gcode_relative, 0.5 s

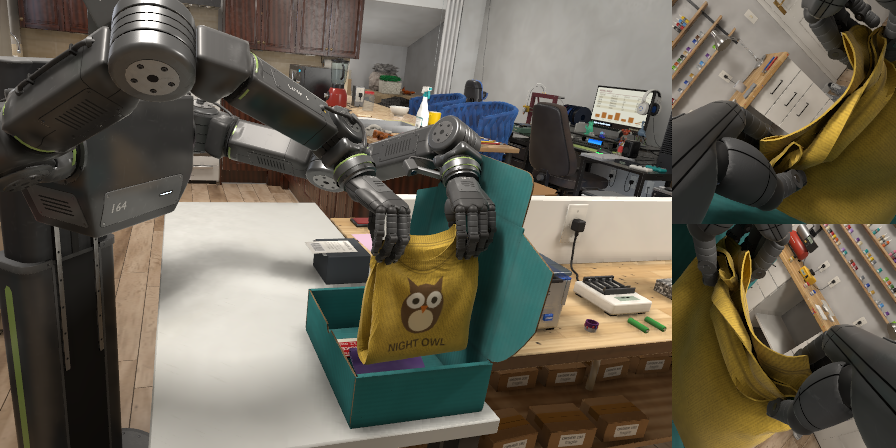R 593 -20 1035, 15 -19 -97, 93 -30 21, 4, tips 11 32 104, 16 49 105, 3 49 106, -11 43 102, -23 43 92. L 685 64 1035, 16 -19 -97, -41 88 -24, 3, tips 17 -33 103, 16 -51 105, 4 -48 105, -10 -45 102, -23 -46 92. Base. Camera 772 -693 1302, -34 89 -31, 92 39 9

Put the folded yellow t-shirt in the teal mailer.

T1 G91 G1 X0.6 Y1.4 Z-30.5 A0.7 B0.2 C0.2 S0.0
T2 G91 G1 X0.4 Y1.9 Z-30.2 A0.5 B0.5 C0.1 S0.2
